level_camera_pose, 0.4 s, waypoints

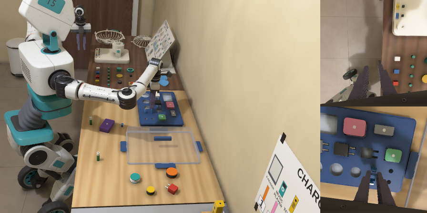R 52 1007 1554, 0 100 0, 13 0 -99, 17. L -449 930 2081, 0 100 1, 96 0 28, 26. Base. Camera 1091, 5 55 84, 100 -10 0
R513752639500600500513500401017 L388732770500600501596500528026 B500500500

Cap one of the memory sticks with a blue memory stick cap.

R514753639500600500513500401008
